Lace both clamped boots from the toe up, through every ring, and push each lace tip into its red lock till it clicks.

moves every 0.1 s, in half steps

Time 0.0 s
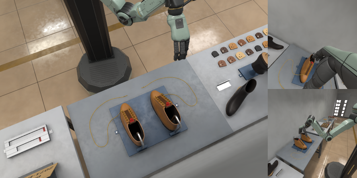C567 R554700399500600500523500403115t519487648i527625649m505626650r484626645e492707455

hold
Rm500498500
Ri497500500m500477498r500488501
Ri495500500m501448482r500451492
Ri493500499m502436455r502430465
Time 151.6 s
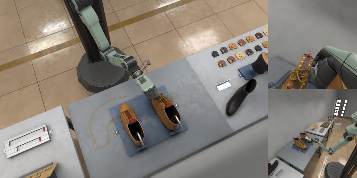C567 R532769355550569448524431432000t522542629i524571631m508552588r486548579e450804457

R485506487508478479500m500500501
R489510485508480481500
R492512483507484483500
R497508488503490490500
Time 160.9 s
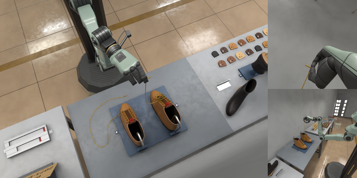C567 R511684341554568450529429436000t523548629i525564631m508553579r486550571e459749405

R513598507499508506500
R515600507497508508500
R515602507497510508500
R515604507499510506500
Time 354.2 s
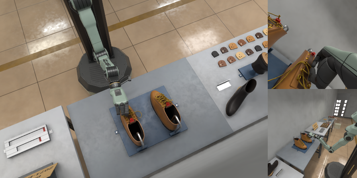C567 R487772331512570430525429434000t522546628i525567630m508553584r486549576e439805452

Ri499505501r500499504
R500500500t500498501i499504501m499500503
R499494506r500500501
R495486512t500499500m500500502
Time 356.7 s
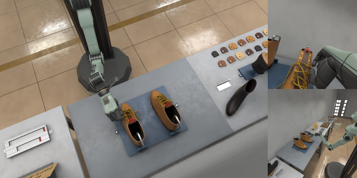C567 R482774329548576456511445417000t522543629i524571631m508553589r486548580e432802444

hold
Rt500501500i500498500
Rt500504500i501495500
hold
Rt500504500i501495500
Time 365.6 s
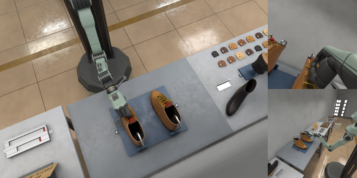C567 R494768329547568443518430431000t522548629i525564631m508554576r486551568e436803446

hold
R500500500500498496500
hold
hold
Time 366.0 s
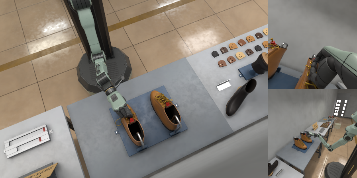C567 R495768329552566446518430431000t522548629i525564631m508554576r486551568e435803446

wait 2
Rt501504497i501496497m500500502r500499502
Rt501499499i500502499m500500505r500497507
Rt500495500i499506500m500497510r500498508
Rt500494500i499507500m500499510r500499507
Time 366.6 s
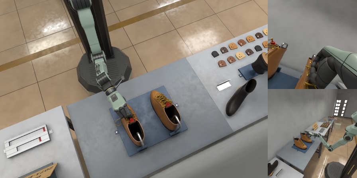C567 R495768329552566446518430431000t522547628i525566630m508552581r486549574e435803446

Rm500500507r500500506
Rt500498500i500502500m500501504
hold
hold
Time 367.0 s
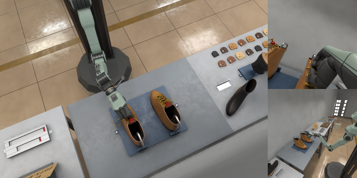C567 R495768329552566446518430431000t522542628i524571631m508552589r486549580e435803446

R494494504
R491488509
R487486511
R487486509
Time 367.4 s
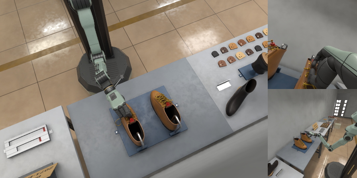C567 R493766331552566446517429431000t522542628i524571631m508552589r486549580e434803446

R492490505
hold
R500500500
hold
R500500502500500502500
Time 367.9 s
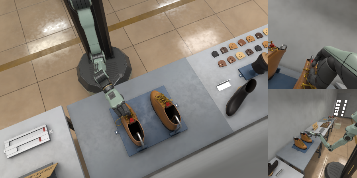C567 R492765332552566446518430431000t522542628i524571631m508552589r486549580e434803446

R508500503499508512500
R517498507496518524500
R521498508494522529500
R519498508494522529500
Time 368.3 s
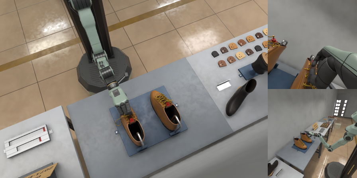C567 R494765332539570440520431431000t522542628i524571631m508552589r486549580e439802447

R517498509494522529500
R517500509494522529500
R519502506494522527500
R521502506494522527500
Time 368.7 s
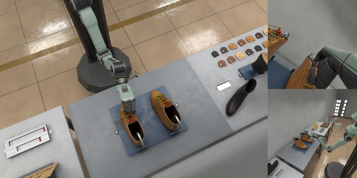C567 R496766334513573433523432430000t522542628i524571631m508552589r486549580e447801448

R520506500496518524500
R518510494496514520500
R509514491497510512500
R505514490
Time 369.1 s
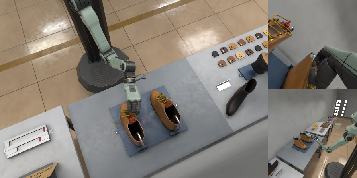C567 R499767333492571430525434429000t522542628i524571631m508552589r486549580e453799448

R499510488
R497508490
hold
R500502500
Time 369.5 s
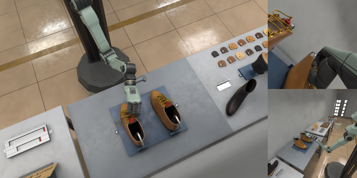C567 R499769331491571430525434429000t522542628i524571631m508552589r486549580e453799448

R500502500
hold
Rt500502500i500498500
Rt500505500i500495500
Rt500505500
Rt500504500i500495500
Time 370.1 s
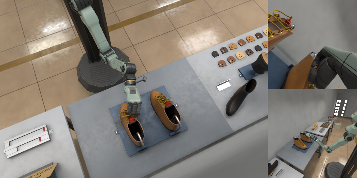C567 R499770331491571430525434429000t522546628i525567631m508552589r486549580e453799448

Rt500503500i501495500
Rt500503500
R502500500t500500499i500499499
R508502501t501503498i501497498m500500498r500500498
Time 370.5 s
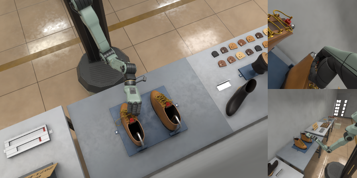C567 R499769331491571430525434429000t522548629i525564631m508552589r486549580e453799448

R516500503t501505496i501495496m500500496r500500496
R521496508
R521494514t501506497i501494497m500500496r500500496
R518486521m500500496r500500497
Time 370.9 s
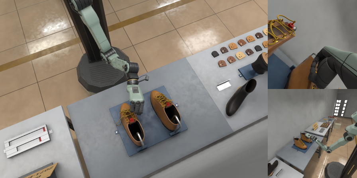C567 R504769333491571430525434429000t522548628i525564630m508552585r486549575e455799449

R514478525t501505498i501495498m500500496r500500497
R511464529m500500496r500501497
R511450529m500500496r500501497
R516434519500498500500m500500496r500501497
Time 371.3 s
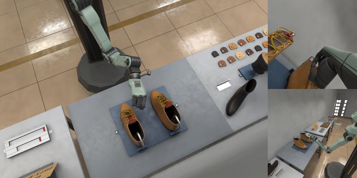C567 R506761339491571430525433430000t522548628i526563631m508552580r486550571e458797449

R525422510498496500500
R531410505m500501498r500501497
R532404503498498500500
R532400503496496500500
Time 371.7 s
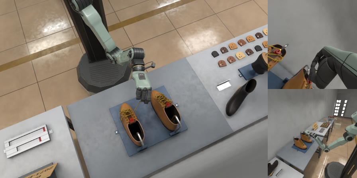C567 R513742340492570429526433431000t522548628i526563631m508553576r486551568e468788442

R532402503496496500500
R532402503496496498500
R532404503
R530412503498498498500
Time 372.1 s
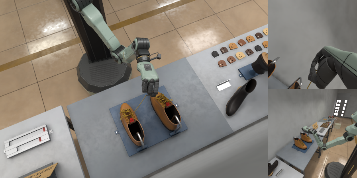C567 R520720341494568427528431434000t522548628i526563631m508553576r486551567e478774435

R524424504496498500500
R520440502496496500500
R516454501
R508474501
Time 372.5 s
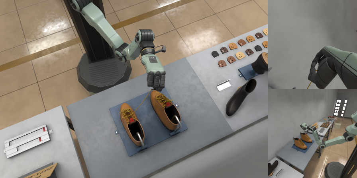C567 R525706342496567426529430435000t522548628i526563631m508553576r486551567e485764432

hold
hold
hold
hold
hold
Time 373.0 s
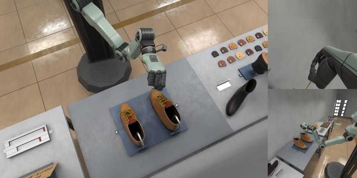C567 R525705342496566425529429436000t522548628i526563631m508553576r486551567e485763431

hold
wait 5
R502490502
R506482501
R508478503
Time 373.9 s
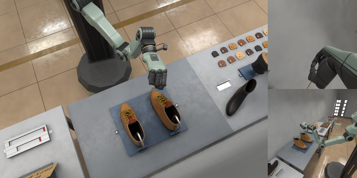C567 R526703342496567425529429435000t522548628i526563631m508553576r486551567e486761431

R506480503
R504488502
hold
hold
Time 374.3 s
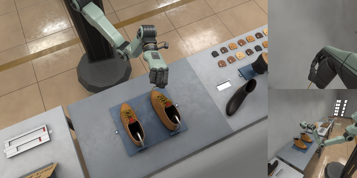C567 R527701342496567425529429435000t522548628i526563631m508553576r486551567e487759431

hold
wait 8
R498502500
R494518497498500498500
R487538493496500494500t502505497m500501499r500501500
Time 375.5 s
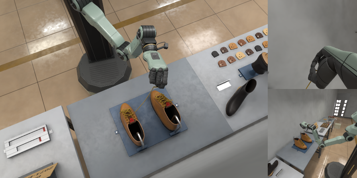C567 R527701342496566425529429436000t522548628i526563631m508553576r486551567e486761431

R481560488495500492500
R477572484493500491500
R473586484491500489500
R470594482491500489500
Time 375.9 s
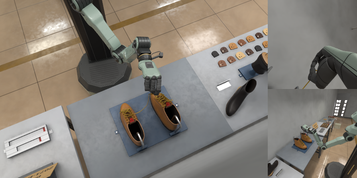C567 R522718339501562422523424440000t523548628i526563631m508554575r486552567e477776435

R468600481491500489500
R468600481489500487500
R466596481489500487500
R466586481487502487500
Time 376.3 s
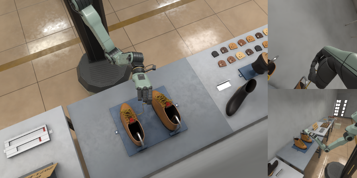C567 R515739334507555417516417446000t523548628i526563631m508554575r486552567e462793444

R460564477483508487500
R456544476477514486500t502507497
R454524478475514486500
R456514480479512488500
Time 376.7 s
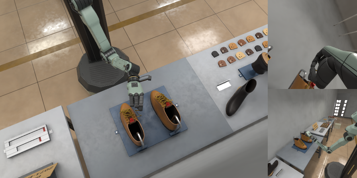C567 R505749329505541409503409459000t523548628i526563631m508554575r486552567e453800451

R458512481485510493500i500495497
R465512485
R469514489498502498500
R473510490
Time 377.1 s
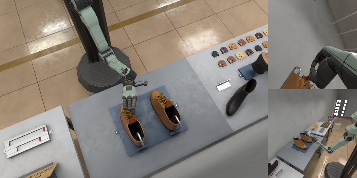C567 R497752325503534406498406466000t523548629i525564631m508554575r486552567e449802452

R484506495
hold
R500500500
hold
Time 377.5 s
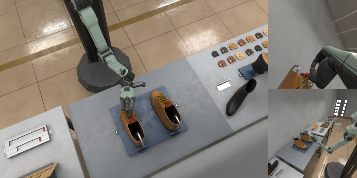C567 R495753325503534406498406466000t523548629i525564631m508554575r486552567e448803452

hold
hold
hold
hold
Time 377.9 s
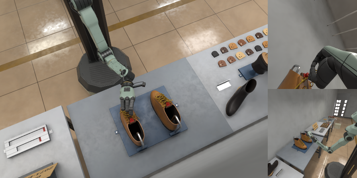C567 R495753325503534406498406466000t523548629i525564631m508554575r486552567e448803452

hold
R498506502505490494500
R495512506513478489500
R493514507515476487500
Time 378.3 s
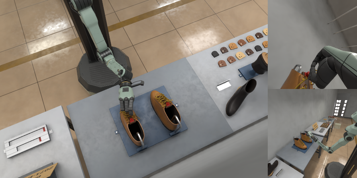C567 R495754325511538408497408461000t523548629i525564631m508554575r486552567e446804453

R493512507513476485500
R497514506513474485500
R497516506513476487500
R495514506513476487500
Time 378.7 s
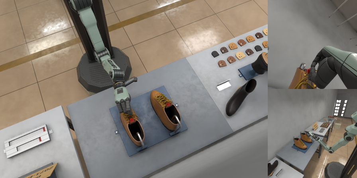C567 R495757327530544415495412452000t523548629i525564631m508554575r486552567e441805453

R495514506513476485500
R496514504513474485500
R496516504515474485500
R494516504515474487500
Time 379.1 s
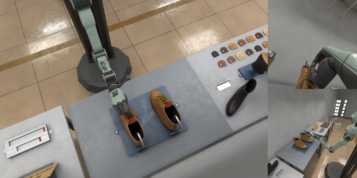C567 R495761329552548429496419442000t523548629i525564631m508554575r486552567e436806453

R496516504513476487500
R496518502511480487500
R498516500
R498514498
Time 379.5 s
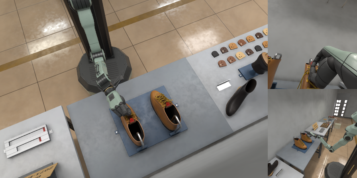C567 R494765330565548441498424436000t523548629i525564631m508554575r486552567e433806452

R500508498
hold
hold
R498500498
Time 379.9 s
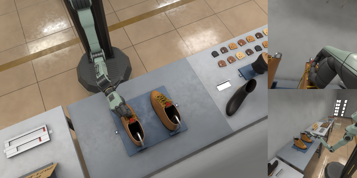C567 R494766329565548441498424435000t523548629i525564631m508554575r486552567e433806452

R498500496
R496502496
R494502497
R494502497
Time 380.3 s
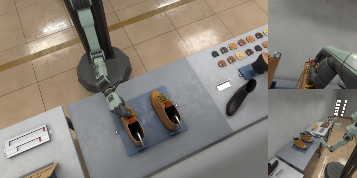C567 R493766329565548441498424435000t523548629i525564631m508554575r486552567e432806452

R494502499
hold
hold
hold
hold
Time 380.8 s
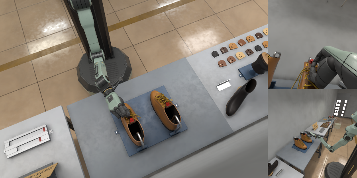C567 R492767329565548441498424435000t523548629i525564631m508554575r486552567e432806452

R498500496499506506500
R494502495499512514500
R494502497500516518500
R492502497498518518500
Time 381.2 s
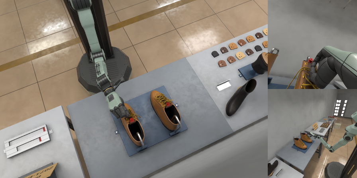C567 R491767327555553436500423436000t523548629i525564631m508554575r486552567e433806452

R492500497498518518500
R492500499499516516500
R494502499501510510500t501504497i500497498m500500501
Rt501503498i500498499m500499503r500499502
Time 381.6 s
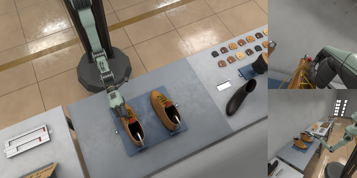C567 R489767327542558430501422437000t523548629i525564631m508554576r486552567e436806452

Rm500499504r500499503
hold
R498502498500500500500m500500501
Rt500501499i500499499m500500499r500500499
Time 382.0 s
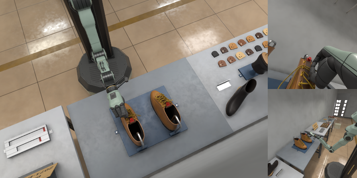C567 R489767327541558430502422437000t523548629i525564631m508553579r486551570e436806452

Rt500499500i500501500m500500498
hold
Rt500499500i500502500
Rt500498500
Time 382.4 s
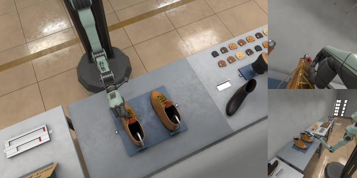C567 R488767327541558429501422437000t523547629i525565631m508553577r486551569e435806452

Rt500497500i499504500
Rt500496500i499506500
Ri499506500
Rt500499500i499506501
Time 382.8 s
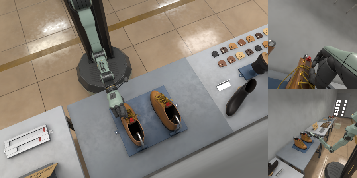C567 R488767327541558430501422437000t523543629i525569630m508553577r486551569e435806452

R500498500
R499492506
R495486512i499502502
R489484513504494506500i500499500m500500504r500499503
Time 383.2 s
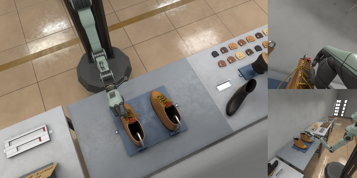C567 R488766328541558430501422437001t523543629i524573631m508553577r486551569e435806453

R481486508507490511500i500498500m500500507r500499506
R476492496509486515500t499499500m500500507r500499507
R475502486512482519500m500500503r500499506
R485508483511484515500i500499499m500500503r500499504
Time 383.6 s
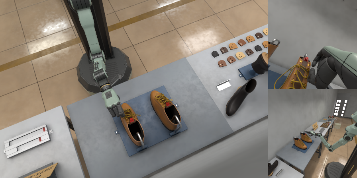C567 R483765328541567438517428433001t522542629i524571631m508553584r487549576e433803446

R497512484507488509500r500499503
R501508490503494506500m500500503
Rm500500503
hold
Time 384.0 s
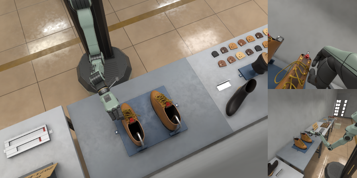C567 R483767326541571443524431432001t522542629i524571630m508553588r487548579e432801443

Rm500500502
R500500500502500498500
R498502500511498491500
R494502499521496484500
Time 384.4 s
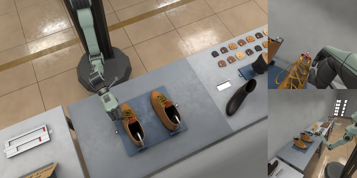C567 R483767326545572447522434428000t522542629i524571630m508553589r487548579e432801442

R494502497524496480500
R494502495524496480500
R496504496524496480500
R496504496524496480500
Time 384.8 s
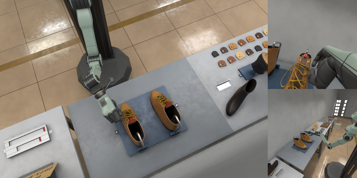C567 R482768326558573463514446417000t522542629i524571630m508553589r487548579e430798437

R496504496526494480500
R496506496524494480500
R498506496524496480500
R500506496524496480500
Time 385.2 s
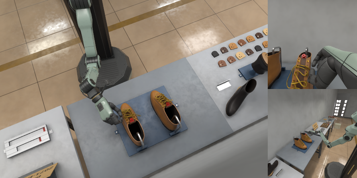C567 R482769326569569477511459409000t522542629i524571630m508553589r487548579e428796433

R498506496524496480500
R498506496523496482500
R500504498513498489500
hold
